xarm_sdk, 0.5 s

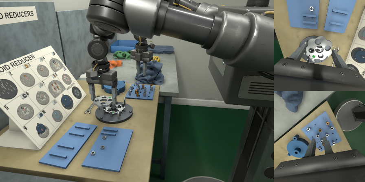R 460 -240 958, 0 0 -100, -94 34 0, 25. L 560 82 952, 0 0 -100, 99 -14 0, 85. Base. Camera 300 713 1306, 17 -89 -43, -98 -19 0
right.set_servo_cartesian([460.3, -239.8, 958.0, -180.0, 0.0, -109.6])
right.set_gripper_position(194)
left.set_servo_cartesian([560.5, 81.9, 951.8, -179.9, -0.2, 82.2])
left.set_gripper_position(654)
base.move(0.0, 0.0, 0.0)

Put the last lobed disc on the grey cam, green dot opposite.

right.set_servo_cartesian([460.0, -239.9, 957.7, -180.0, 0.0, -109.6])
left.set_servo_cartesian([541.0, 22.1, 947.0, -179.9, 0.0, 114.0])
left.set_gripper_position(564)
